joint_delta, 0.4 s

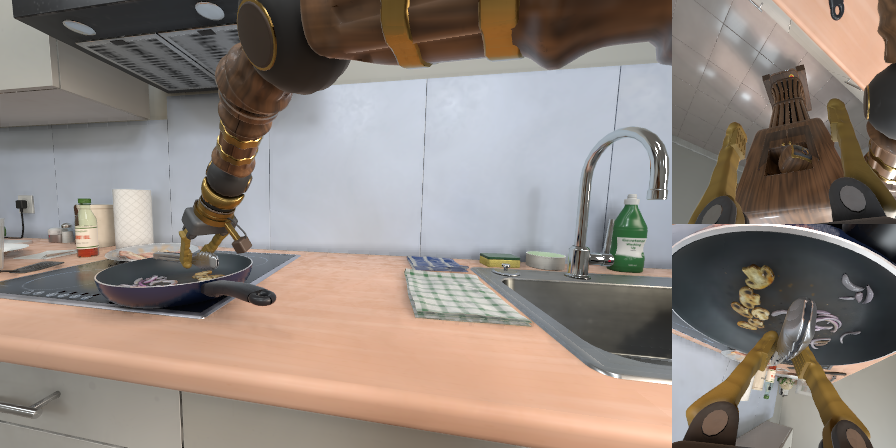R joints 110 -11 -26 48 59 -33 136, 759 -208 975, 62 13 -78, -21 98 0, 16. L joints 154 -2 61 77 -23 -88 59, 361 -48 1243, 0 1 -100, 0 -100 -1, 100. Torso joints 389. Camera 158 -61 1098, 74 -66 -9, -67 -75 1

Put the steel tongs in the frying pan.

R463501505474500521504492
